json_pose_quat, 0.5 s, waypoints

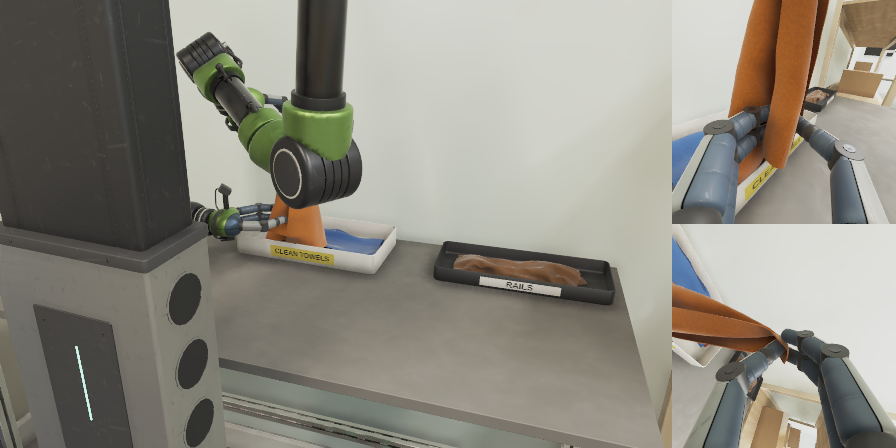R 433 13 339, 91 -30 -30, 30 -4 95, 0, tips 0 -6 146, 12 6 148, -12 4 147. L 435 46 120, 59 -81 0, -81 -59 0, 13, tips 0 16 146, 12 -14 146, -12 -15 147. Base. Camera -596 -514 566, 86 35 -37, 38 -93 0
{"right": {"position": [0.433, 0.013, 0.339], "rotation": [0.492, 0.640, 0.488, 0.333], "gripper": 0.000, "thumb": [0.000, -0.006, 0.146], "index": [0.012, 0.006, 0.148], "middle": [-0.012, 0.004, 0.147]}, "left": {"position": [0.435, 0.046, 0.120], "rotation": [0.322, 0.630, -0.318, 0.631], "gripper": 0.013, "thumb": [0.000, 0.016, 0.146], "index": [0.012, -0.014, 0.146], "middle": [-0.012, -0.015, 0.147]}, "base": [0.000, 0.000, 0.000]}

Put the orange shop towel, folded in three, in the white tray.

{"right": {"thumb": [0.000, 0.012, 0.137], "index": [0.012, -0.010, 0.140], "middle": [-0.012, -0.009, 0.140]}, "left": {"position": [0.427, 0.057, 0.122], "gripper": 0.014, "index": [0.012, -0.014, 0.147], "middle": [-0.012, -0.014, 0.147]}}
